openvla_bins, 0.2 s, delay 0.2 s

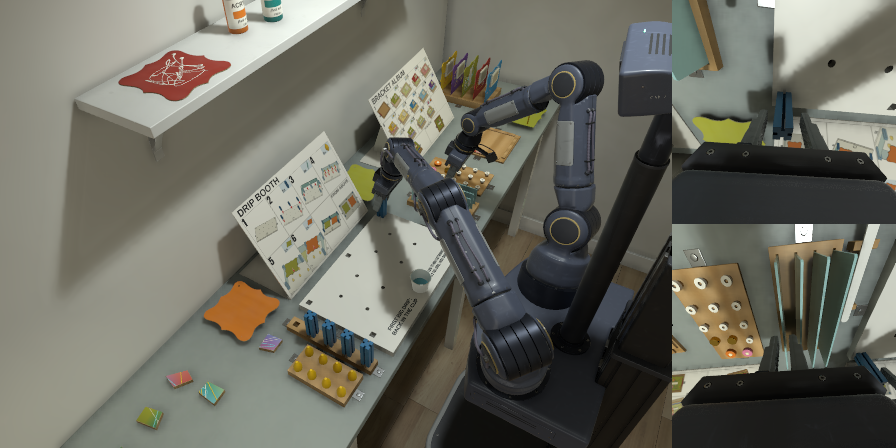R 363 -154 1596, -15 61 78, -55 61 -58, 14. L 140 -69 1563, -16 61 78, -54 60 -58, 46. Base. Camera 1097, -6 -72 -69

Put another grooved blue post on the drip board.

128 128 128 128 128 128 32 118 131 103 128 128 128 108 128 128 128
